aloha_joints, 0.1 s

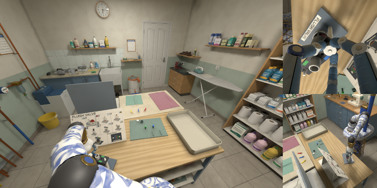R joints -77 48 -49 87 39 63 34, 426 369 972, 0 0 -100, 96 -26 0, 18, tips 0 -17 146, 16 -1 145, -10 16 146. Torso joints 575. Base. Camera 27 129 1624, 83 -22 -51, -25 -97 0
[-1.335, 0.831, -0.857, 1.525, 0.675, 1.104, 0.593, 0.13, 0.000, -0.017, 0.146, 0.016, -0.001, 0.145, -0.010, 0.016, 0.146, 0.575, 0.000, 0.000, 0.000]

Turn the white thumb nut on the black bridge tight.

[-1.341, 0.837, -0.871, 1.527, 0.688, 1.108, 0.670, 0.02, 0.001, 0.000, 0.137, -0.011, 0.006, 0.133, 0.002, -0.015, 0.131, 0.575, 0.000, 0.000, 0.000]
